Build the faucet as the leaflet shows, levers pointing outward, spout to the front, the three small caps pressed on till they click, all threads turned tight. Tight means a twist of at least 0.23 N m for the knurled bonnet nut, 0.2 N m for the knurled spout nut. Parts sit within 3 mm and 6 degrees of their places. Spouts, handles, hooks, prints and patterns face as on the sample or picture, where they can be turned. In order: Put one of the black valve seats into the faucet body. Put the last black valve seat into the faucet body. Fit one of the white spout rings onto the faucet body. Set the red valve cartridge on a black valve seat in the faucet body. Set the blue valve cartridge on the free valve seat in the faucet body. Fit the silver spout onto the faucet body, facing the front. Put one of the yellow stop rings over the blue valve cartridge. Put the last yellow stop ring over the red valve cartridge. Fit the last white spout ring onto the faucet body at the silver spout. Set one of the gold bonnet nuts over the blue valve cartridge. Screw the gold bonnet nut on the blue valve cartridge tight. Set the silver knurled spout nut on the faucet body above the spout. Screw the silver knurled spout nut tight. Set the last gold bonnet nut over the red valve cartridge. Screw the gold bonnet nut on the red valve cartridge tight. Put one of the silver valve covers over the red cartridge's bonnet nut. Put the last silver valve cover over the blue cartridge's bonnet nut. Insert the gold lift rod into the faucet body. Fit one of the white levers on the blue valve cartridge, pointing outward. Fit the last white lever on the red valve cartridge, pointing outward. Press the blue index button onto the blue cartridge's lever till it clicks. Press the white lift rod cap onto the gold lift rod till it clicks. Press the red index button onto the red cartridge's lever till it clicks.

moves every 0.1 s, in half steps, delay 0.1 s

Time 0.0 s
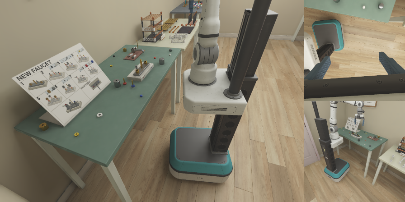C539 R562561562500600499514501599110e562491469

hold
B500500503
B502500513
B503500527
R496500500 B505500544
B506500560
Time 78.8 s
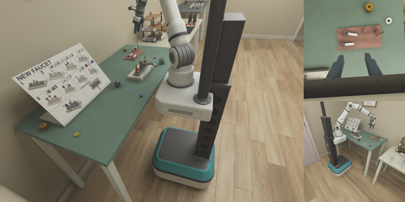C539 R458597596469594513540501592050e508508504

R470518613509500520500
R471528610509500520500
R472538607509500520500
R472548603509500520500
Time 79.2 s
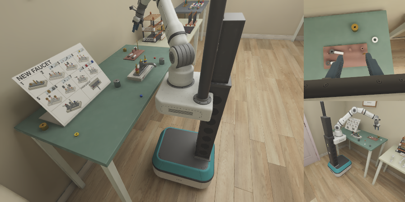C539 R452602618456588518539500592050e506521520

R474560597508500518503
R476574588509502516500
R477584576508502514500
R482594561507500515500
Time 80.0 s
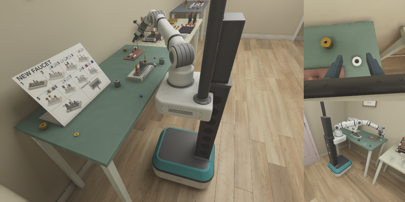C539 R444635646441576526540500592053e503564544

R499548503501500502500
R498522501
hold
hold
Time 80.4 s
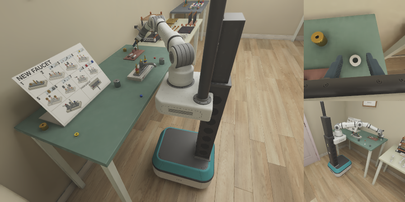C539 R444643647440575526540500592053e503571546

hold
hold
R500512500500500500491
R498522501
R498528501
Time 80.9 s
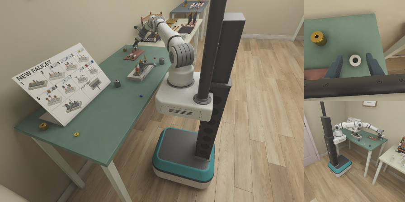C539 R444645647440575526540500592053e503572546

R499522503500500500476
R501514502
hold
hold
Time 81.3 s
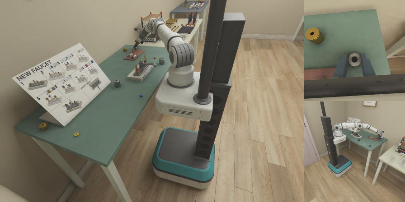C539 R444648647440575526540500592029e503576546

R501486497
R501464497
R501430493500498500500
R501408488500496500500
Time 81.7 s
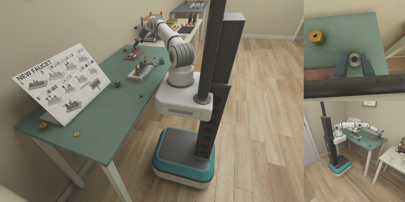C539 R444644647440575526540500592028e503573546

R504394479500494500500
R506390469500492500500
R508390455499490498500
R510396445499490498500
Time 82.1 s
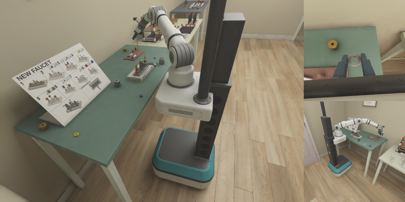C539 R445623642438575523536500593028e504557542

R511406431500488500500
R512416420500488500500
R515426407500488500500
R516436400500486500500
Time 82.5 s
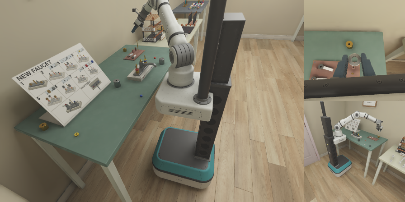C539 R447606630437575519529500596028e507535532

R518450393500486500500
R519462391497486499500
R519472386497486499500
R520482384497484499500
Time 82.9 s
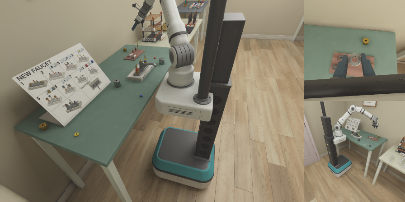C539 R451594606436575513519500598028e511516516

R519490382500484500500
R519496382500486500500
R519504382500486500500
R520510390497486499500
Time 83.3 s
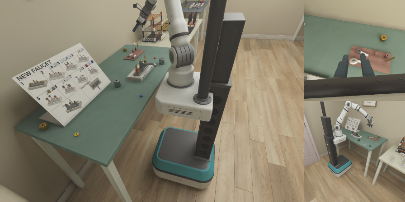C539 R455591582434575507510499600026e515504500

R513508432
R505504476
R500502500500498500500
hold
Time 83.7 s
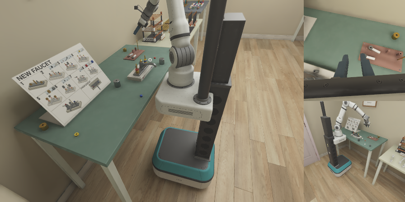C539 R457593570434575503505500600026e518499491

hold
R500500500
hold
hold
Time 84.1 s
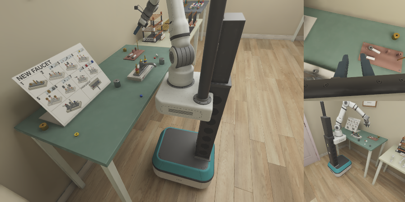C539 R457593570434575503504500600026e518499491

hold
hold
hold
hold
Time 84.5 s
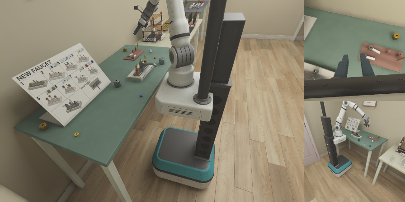C539 R457593570434575503504500600026e518499491

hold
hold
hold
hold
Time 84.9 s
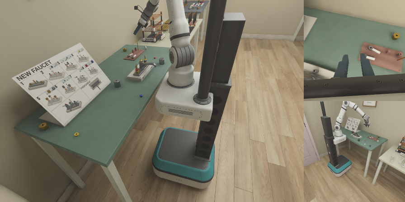C539 R457593570434575503504500600026e518499491

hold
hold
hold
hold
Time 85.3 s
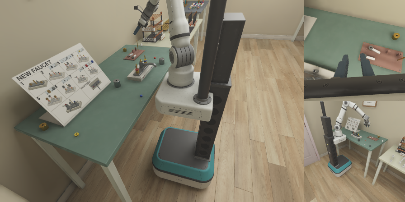C539 R457593570434575503504500600026e518499491

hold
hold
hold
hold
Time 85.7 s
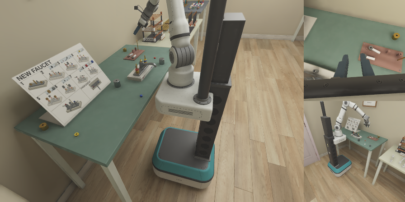C539 R457593570434575503504500600026e518499491

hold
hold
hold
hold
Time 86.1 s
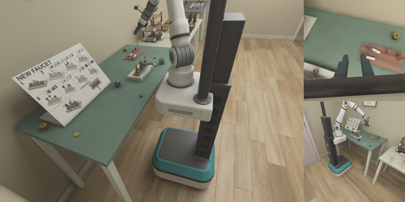C539 R457593570434575503504500600026e518499491

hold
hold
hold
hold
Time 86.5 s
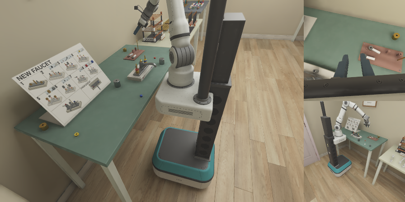C539 R457593570434575503504500600026e518499491

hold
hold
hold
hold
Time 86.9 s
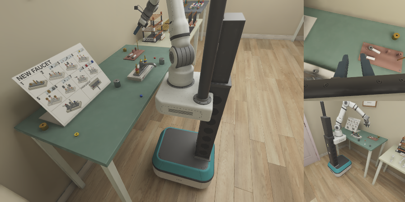C539 R457593570434575503504500600026e518499491

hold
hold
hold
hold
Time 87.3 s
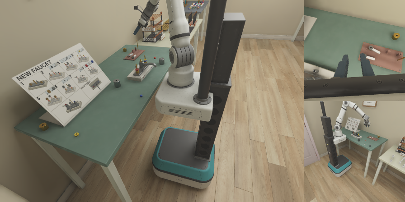C539 R457593570434575503504500600026e518499491

R506492504500500496500
R515490509499500487511
R526502514499500474500
R535522519499500459531
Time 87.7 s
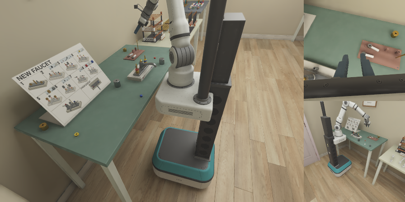C539 R459591571439579502504500600027e518499491

R541540523496502443500
R543550522496502434520
R537554518497502435500
R530552513498500442500
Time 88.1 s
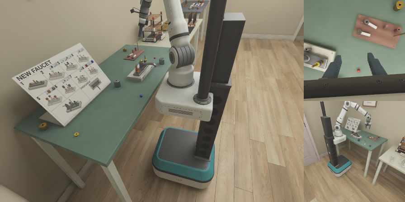C539 R467600576474597501504500600060e513501495

R519542509499500459500
R511532504500500476500
R504518500
hold
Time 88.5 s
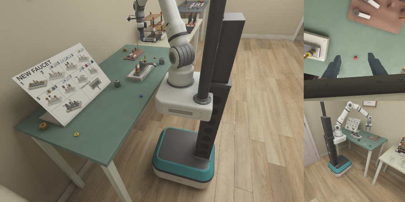C539 R471608577500600500504500600060e506506501

hold
hold
R499484492
R494468481
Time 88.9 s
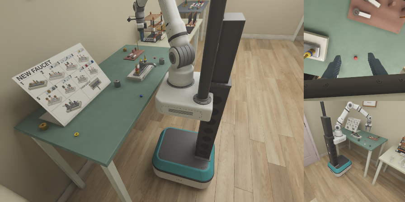C539 R471608577500600500504500600060e506506501

R483458453
R471458427500502500500
R462466405500504500500
R459476395500504500500
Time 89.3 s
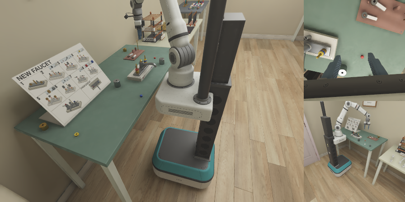C539 R466600566500600500505500600060e507502493

R457486390500504500500
R455490391500504500500
R457494390498504501500
R457496390498506501497
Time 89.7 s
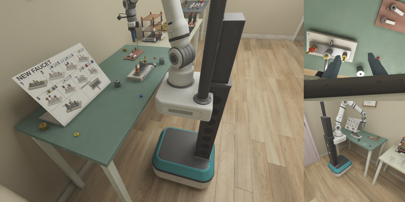C539 R459597546500600501508499600060e509496479

R457498390498506501500
R455500391498506501500
R455504391498506501497
R457506390498506501496
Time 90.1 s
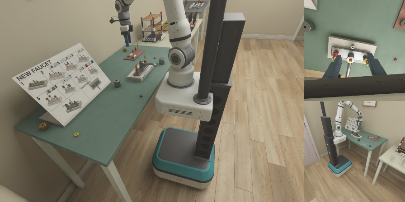C539 R450597524500600501512499599057e511493468

R457506390498506501500
R455508391498506501500
R455510391498506501500
R454512389498506501496
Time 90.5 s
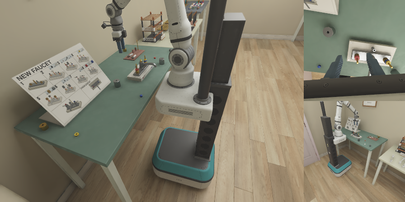C539 R440598498500600501517499599053e511492461

R455512391498508501500
R455512391498508501500
R453514392498508501500
R452516390498506501496
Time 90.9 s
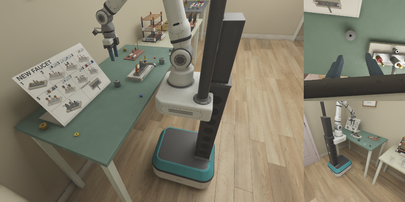C539 R431601476500600501522499598049e509492456

R453518392498506501500
R455520391498506501500
R455520391498508501500
R453522392498508501497
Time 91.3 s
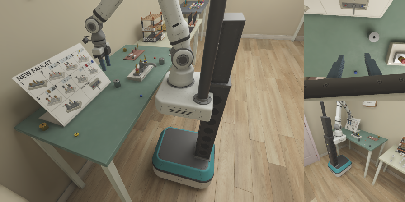C539 R422604454500600501526499596045e501493452

R453524392498506501500
R455526391498506501500
R455526391498506501500
R454530393498506501500
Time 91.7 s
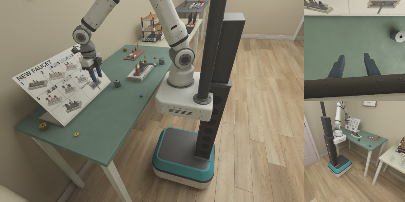C539 R413609431500600501531499595042e491497445

R454532393498506501500
R457536394498506501500
R457538394500506500500
R457540396500506500500
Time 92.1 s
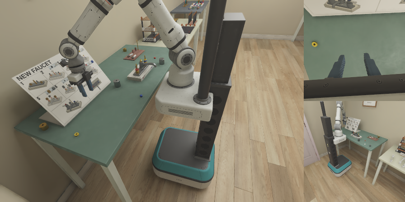C539 R405616410500600501535499594042e480504435

R456546399498504501500
R460552402498504501500
R462560405498504501500
R462568412498504501500
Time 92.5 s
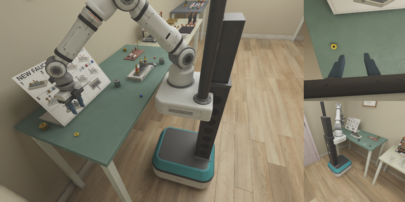C539 R397625391500600501538499592042e469515423

R470574428
R478576446
R486564469
R492548486
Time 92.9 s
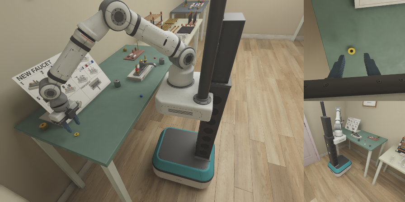C539 R391641375500600501540499592042e460528413

R497524499
hold
hold
hold
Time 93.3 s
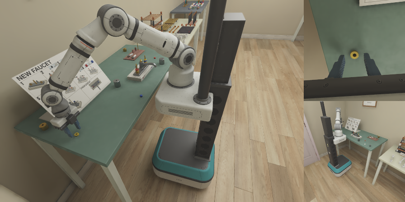C539 R390646374500600500540500592042e458532411

R500510500500500500491
R502520499
R502522499
R500516500500500500483
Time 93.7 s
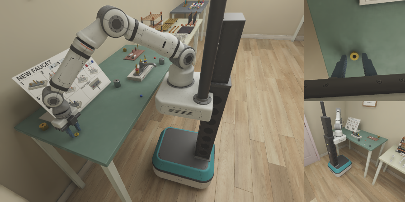C539 R390648374500600500540500592033e457533410

R500510500
R500506500
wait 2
R502486504
R506466508
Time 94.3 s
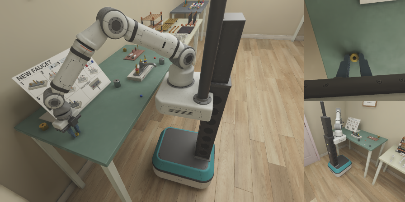C539 R390650374500600500540500592020e456534410

R513440525
R525426541
R535424563
R544430579
